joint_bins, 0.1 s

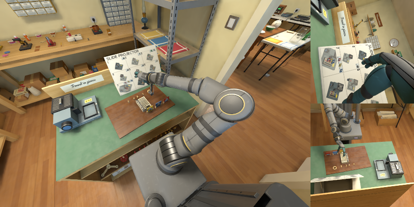R joints 107 40 100 126 -96 4 25, 519 -82 197, 57 -20 -80, 74 54 39, 81, tips 13 -10 103, 20 88 104, 5 89 105. Torso joints 536. Base. Camera 4 120 641, 53 -31 -79, -51 -86 0

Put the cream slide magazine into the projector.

124 121 131 126 139 143 128 255 128 128 128 128 128 128 128 128 128 128 128 128 128
